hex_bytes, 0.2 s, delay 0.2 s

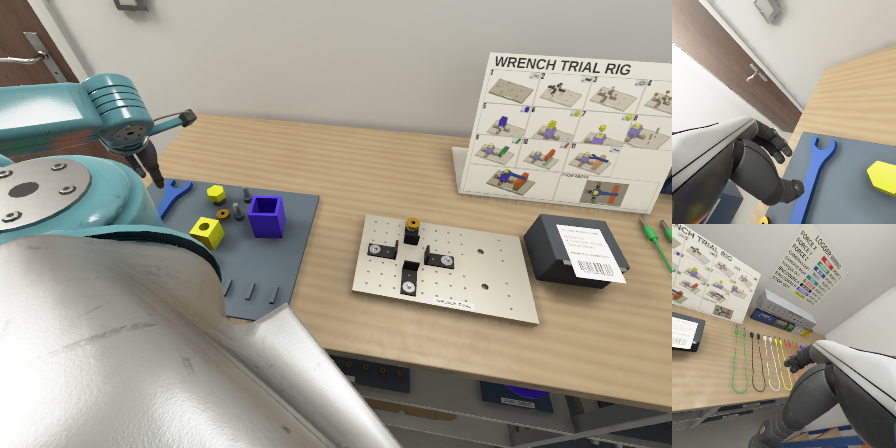R 548 173 21, 0 100 1, 76 0 64, 96, tips 15 -12 123, 21 106 124, 4 106 125. L -366 400 465, -4 100 4, 75 5 -66, 36, tips 15 -22 124, 24 -72 126, 6 -72 125. Base. Head 50 50. Camera 518, 0 76 65, 100 0 0

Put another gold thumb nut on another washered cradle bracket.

8008008008008008000008008008008008008008008008006CB77F7FD7FE7D94CB9FE800800800800800800800800800800800800800800
